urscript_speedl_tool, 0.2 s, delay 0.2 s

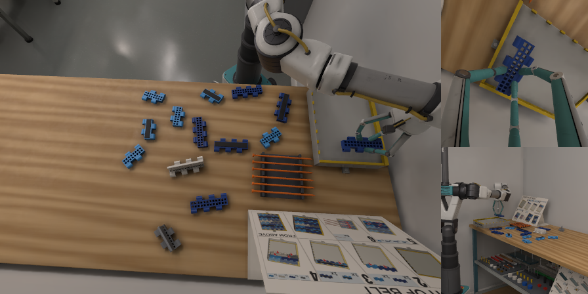R 452 590 230, 0 100 0, 6 0 100, 24, tips 0 -24 199, 13 8 200, -13 8 199. Base. Camera 682, 0 94 34, 100 0 0

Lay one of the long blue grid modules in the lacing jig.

speedl(in_tool([-0.005, -0.002, 0.003, 0.00, 0.00, 0.00]), a=5)
rq_move(242)
set_thumb([0.000, 0.000, 0.000])
set_index([0.000, 0.000, 0.000])
set_middle([0.000, 0.000, 0.000])
set_base([0.000, 0.000, 0.00])
